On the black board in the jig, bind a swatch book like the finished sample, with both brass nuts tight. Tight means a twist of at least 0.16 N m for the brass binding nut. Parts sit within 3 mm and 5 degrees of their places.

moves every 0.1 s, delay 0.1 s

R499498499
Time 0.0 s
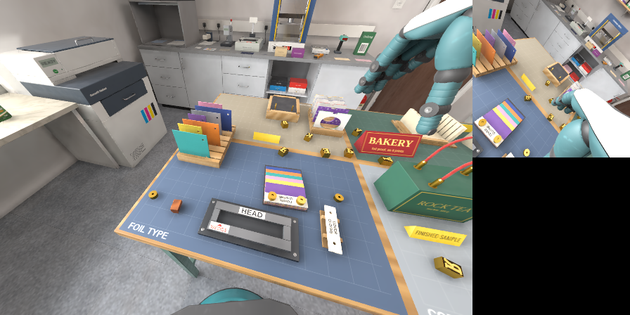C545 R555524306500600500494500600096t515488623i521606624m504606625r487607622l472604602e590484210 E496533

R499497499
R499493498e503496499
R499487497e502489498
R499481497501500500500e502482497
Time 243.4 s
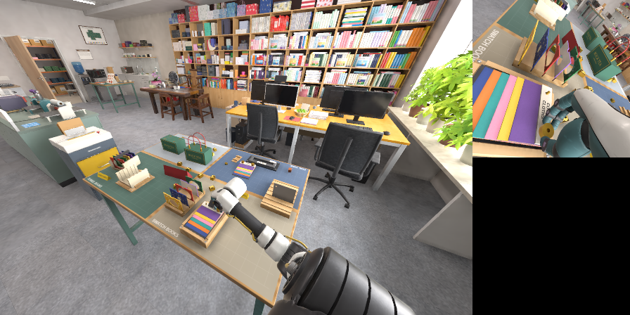C532 R479657382500600499441500580016t514530624i524561625m507561625r490541557l479541552e544626304 E454532

R499498499501558499500
R499498499500559499500
R498498499500558499500
R499498499500558499500
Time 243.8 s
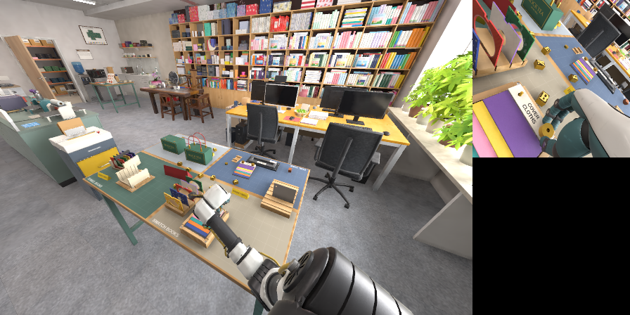C532 R479657383499600500517500599016t515530624i524561625m507561625r490542556l478541551e523633296 E454532

R499498499500555499500
R499498499500546499500
R499498499500532498500
R499497499500517499500
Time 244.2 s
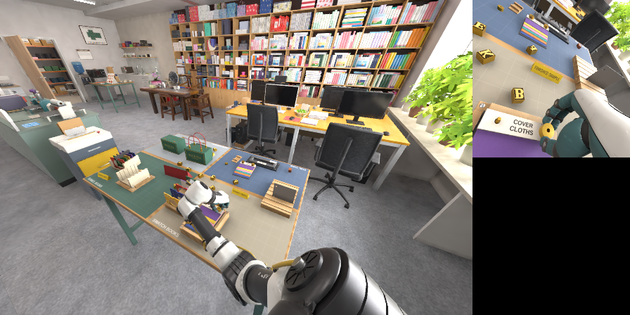C532 R479657383500600501578500562016t514530624i524561625m507560625r490542556l478541551e503627301 E454532

hold
Rt505511497r500501499
hold
R499498499500499500500t504509498i499495499m499496499
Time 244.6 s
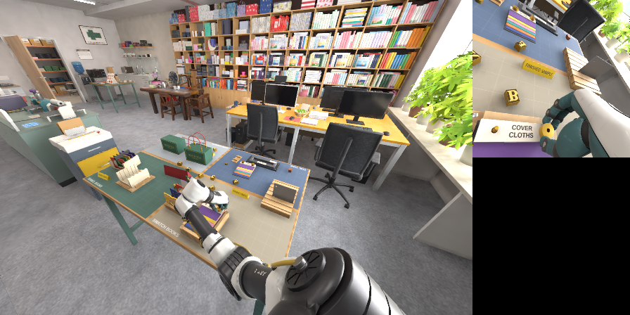C532 R479657383500600501581500558016t515530624i524561625m507560625r490543556l478541551e501626301 E454532

R499498499500491500500t501503499i499498499m500499499
R499498499500480500500t499499500i500501500m500501500r500499500
R499498499500463500500t499497500i500503500m501503500
R500498499500450500500t499495500i500505500m501505500
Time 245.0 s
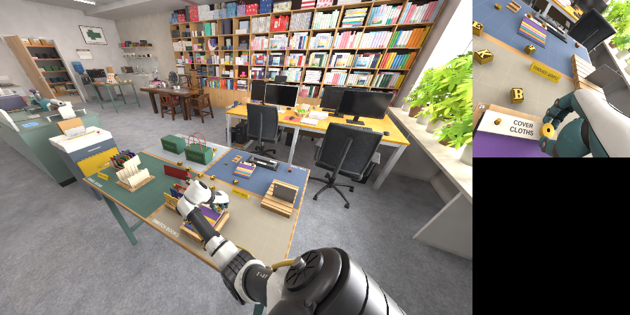C532 R479657383500600500563500578020t515529624i524563625m506563625r490542556l478541551e507629298 E454532

R500499498500443499500t499492500i500508500m500509500r500499504l500499501
R501498498500442499500t500495500l501498505
R501498498500441500500t500498500m499504500r500499507l500499504
R500498498500441501500i499501500l500499503
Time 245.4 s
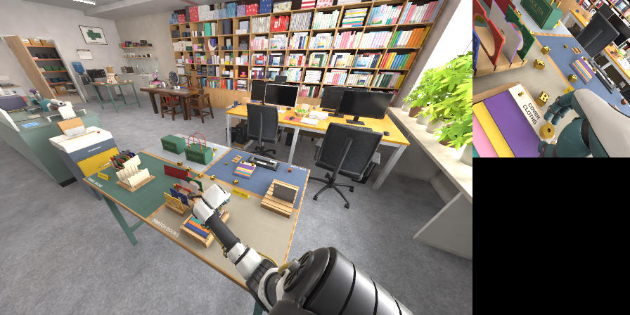C532 R479657383501600500498500600034t514522624i524570625m506571625r490541560l478540554e521633296 E454532

R500499498500442501500r500499503l500500502
R500498499500444500500r500500502
R500498499500446500500r500500502l501500502
R500499499499448500500
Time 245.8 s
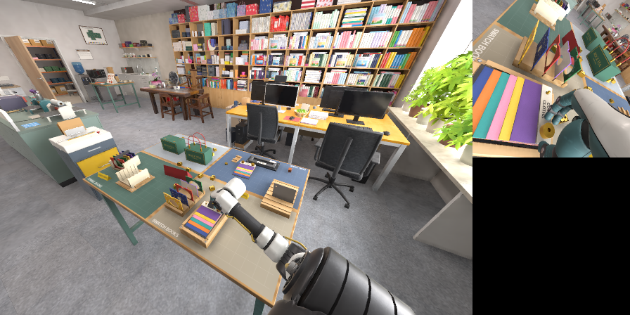C532 R478657383501600501426500568034t515522624i523571625m506571625r490540564l478540557e543627304 E454532

R500499499499449501500r500500501l500500502
R500498500499449501500l500500502
R500498500499448500500
R500498500499447500500
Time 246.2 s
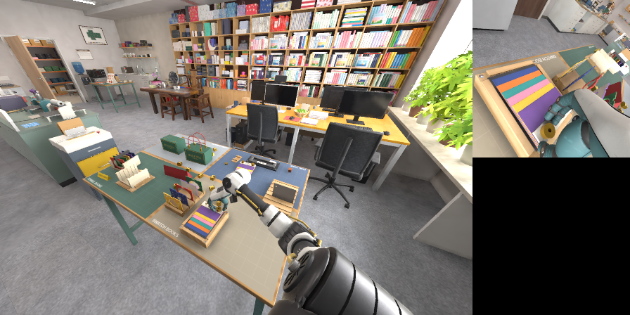C532 R478657382501600501400501502034t515522624i523571625m506571625r490540566l478539559e546617316 E454532

R499498499499447500500
R499497498500453500500
R499497498500462500500
R501498498500479500500
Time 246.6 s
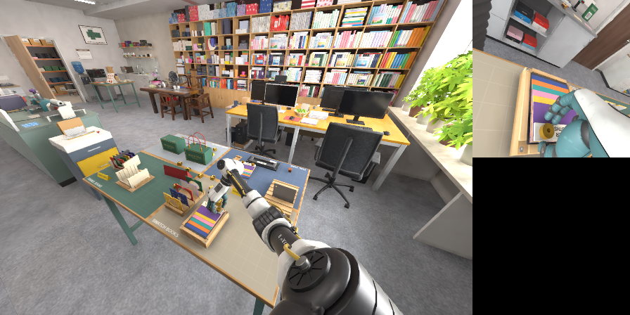C532 R479657382500600500425500434034t515522624i523571625m506571625r490540566l478539559e523609327 E454532

R501498498500492500500
hold
R500498498500500499500
R500498498
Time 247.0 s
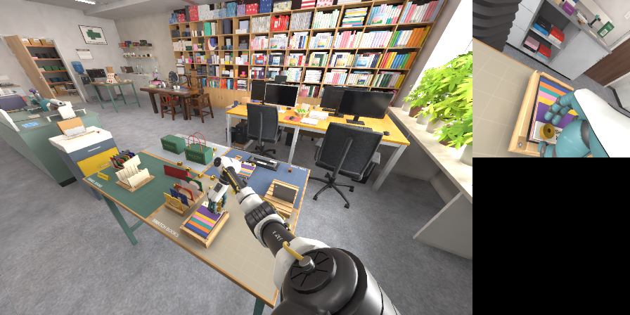C532 R479657382500600500430500429034t515522624i523571625m506571625r490540566l478539559e520608328 E454532

Ri500499500m500499500
Rt500504500i500495500m500496500
Ri500495500m500496500
Rt500504500i500495500m500495500
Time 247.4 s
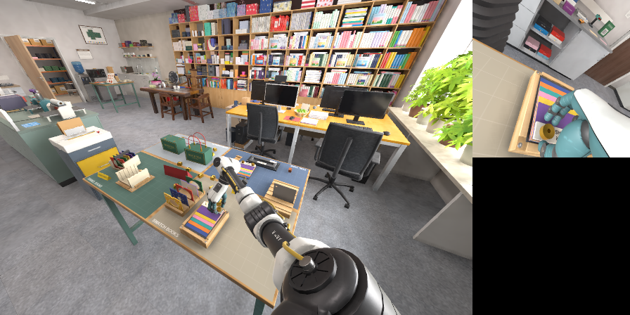C532 R479657382500600500430500429029t515524624i523568626m506569625r490540566l478539559e520608328 E454532

Rt500503500i500494500m500495500
Rt500503500i500495500m500495500
Rt500503500i500494500m500495500
Rt500504500i500499500m501500500
